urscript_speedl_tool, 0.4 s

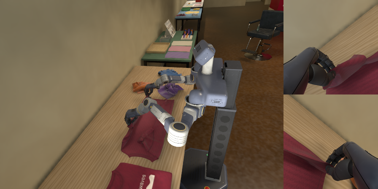R -24 918 1428, -25 97 7, -92 -26 29, 0, tips 16 41 123, 21 57 126, 4 56 125, -13 50 122, -28 52 110. L -145 823 952, -18 98 6, 94 19 -29, 0, tips 15 -42 122, 21 -56 125, 4 -56 124, -12 -52 121, -28 -54 109. Base. Camera 1801, -5 54 84, 100 9 0

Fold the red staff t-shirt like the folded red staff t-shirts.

speedl(in_tool([-0.002, -0.031, 0.005, -0.11, -0.01, 0.00]), a=5) # right
rq_move(255) # right
set_thumb([0.000, 0.000, 0.000]) # right
set_index([0.000, 0.000, 0.000]) # right
set_middle([0.000, 0.000, 0.000]) # right
set_ring([0.000, 0.000, 0.000]) # right
set_little([0.000, 0.000, 0.000]) # right
speedl(in_tool([-0.001, 0.102, 0.034, 0.07, -0.05, -0.24]), a=5) # left
rq_move(255) # left
set_thumb([0.000, 0.000, 0.000]) # left
set_index([0.000, 0.000, 0.000]) # left
set_middle([0.000, 0.000, 0.000]) # left
set_ring([0.000, 0.000, 0.000]) # left
set_little([0.000, 0.002, 0.000]) # left
set_base([0.000, 0.000, 0.000])
